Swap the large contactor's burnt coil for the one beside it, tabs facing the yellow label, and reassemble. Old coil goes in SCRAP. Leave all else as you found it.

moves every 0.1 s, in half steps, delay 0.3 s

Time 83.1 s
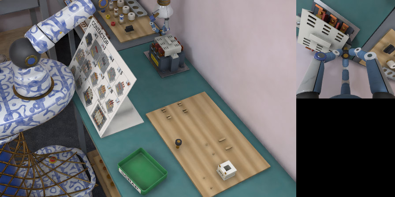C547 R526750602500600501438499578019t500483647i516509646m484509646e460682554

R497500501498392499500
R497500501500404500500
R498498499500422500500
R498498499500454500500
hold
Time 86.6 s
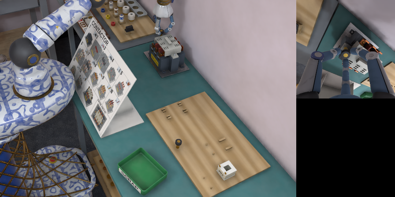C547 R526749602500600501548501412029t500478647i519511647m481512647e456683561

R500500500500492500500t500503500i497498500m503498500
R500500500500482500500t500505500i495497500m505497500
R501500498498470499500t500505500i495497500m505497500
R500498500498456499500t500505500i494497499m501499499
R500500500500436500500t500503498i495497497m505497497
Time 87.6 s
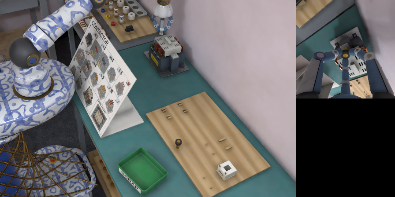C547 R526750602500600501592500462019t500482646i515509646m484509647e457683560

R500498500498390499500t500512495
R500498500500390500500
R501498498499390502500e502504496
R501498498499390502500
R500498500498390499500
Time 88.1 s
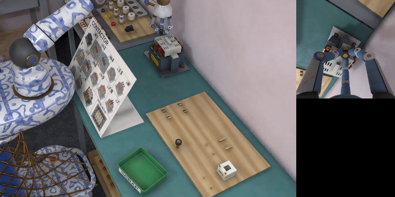C547 R526750602500600501581499558019t500482646i515508646m484509646e458682557

R500498500500390500500
R500498500500390500500
R500498500500390500500
R500498500498390499500
R500498500498390499500
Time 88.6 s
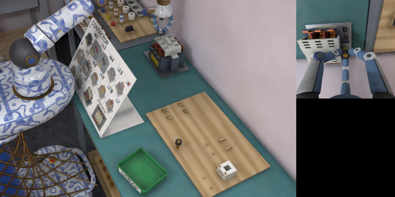C547 R526749602500600501494499600019t500482646i515508646m485509646e459682556

R500498500500390500500
R500498500500390500500
R500498500500390500500
R500498500500392500500
R500500500500404500500
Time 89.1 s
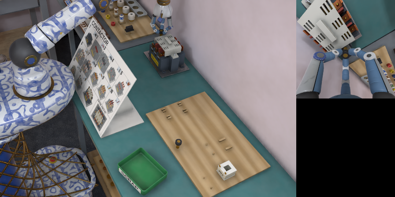C547 R526749602500600501412500548019t500482646i515508646m485509646e461682554

R500500500500422500500
R500500500500454500500
hold
Rt500513494m516490492
hold
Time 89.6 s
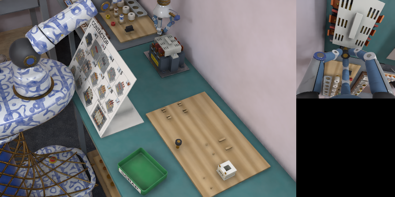C547 R526749602500600501404500474019t500482646i515508646m485509646e462682552

R499500502500502500500t500510496i488493494m512492494
R499500502500514500500t500503499i496497498m504497498
R499500502500532500500t500499500i500501500m500500499
R500500500500552500500t500499500i500501500m499501500
R500500500500570500500t500498500i501501500m498500500
R500500500500590500500t500498500i501502500m497501500
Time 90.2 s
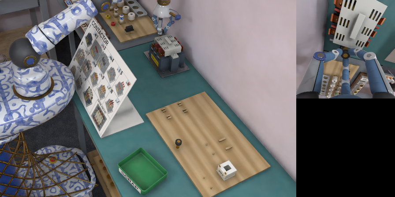C547 R526749602500600501402500480021t500481647i516508647m485510647e462682552

R500498500500606500500i501502499
R500498500500614500500
R500500500500616500500i501501500
R501500498501614498500i501501500
R501500498501614498500t500499500
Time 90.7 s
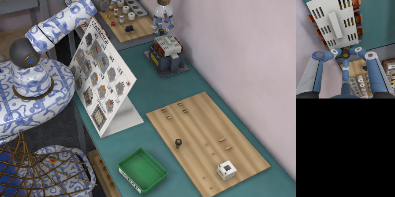C547 R526749602500600501416500555026t500478647i518510647m481511647e461682554

R498498499502614501500
R500498500502616501500
R500498500500616500500
R500500500500614500500
R500500500502614501500
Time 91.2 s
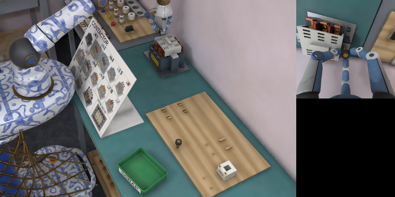C547 R526749602500600501506499600028t500478647i519511646m481511647e459682556

R500500500503614499500e490500513
R500498500501614498500
R500498500500614500500
R500500500502616501500
R501500498502616501500
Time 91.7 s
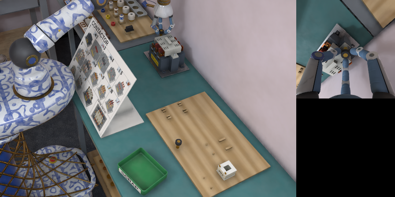C547 R526749602500600501590499544028t500477647i519511646m481511647e457683559

R498498499501614498500
R500498500501612498500
R500498500500598500500
R500500500502578501500
R501502498500546500500
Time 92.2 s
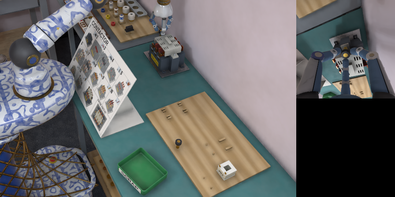C547 R526749602500600501582500443028t500477647i519511646m481511647e456683560

hold
R500500500500502500500
hold
Rt500503500i498499500m502498500
R500498500500492500500t500506500i496498500m504497500
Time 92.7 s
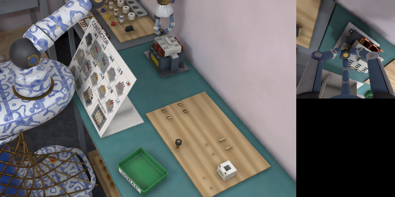C547 R526749602500600500547500412028t500477647i519511646m481511647e456684561

R500498500500482500500i496498500m504497500
R501500498500470500500t500506500i496498500m502499500
R501500498500456500500t500503499i497498499m504498498
R500500500500436500500t500508496i492494496m511495495
R501500498498418499500t500512493i486491492m516492491
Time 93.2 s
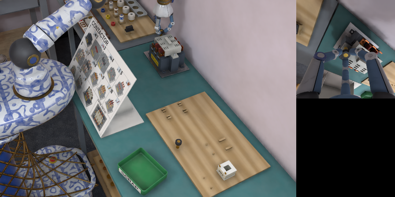C547 R526749602500600501557501418022t500482648i516510647m483509647e456684561

R500500500500404500500t500511495i489492494m514493493
R500500500500396500500t500511495i488492493m515493493
R501498498500392500500t500513494i486491492m516492491
R500498500498390499500m517491491
R500500500498388499500
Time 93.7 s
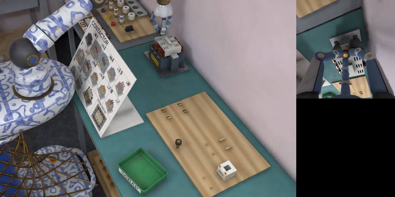C547 R526749602500600501598500481019t500483647i515509646m484509646e457683559

R500500500497390501500
R500500500499390502500
R500500500500390500500e504498500
R500500500500390500500
R500500500498390499500
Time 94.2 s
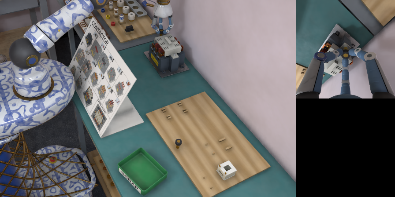C547 R526749602500600500568500573019t500483647i515509646m484508646e459682557

R500500500500390500500
R500500500500390500500
R500500500498390499500
R500500500498390499500
R499500502499390502500
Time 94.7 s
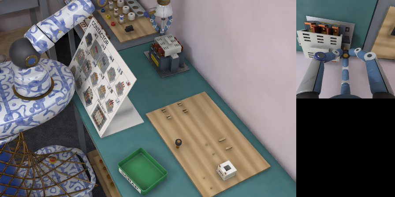C547 R526749602500600501474499597019t500483647i515509646m484509646e459681555

R499500502499390502500
R500500500500390500500
R500500500500392500500
R499500502500404500500
R497500501500422500500
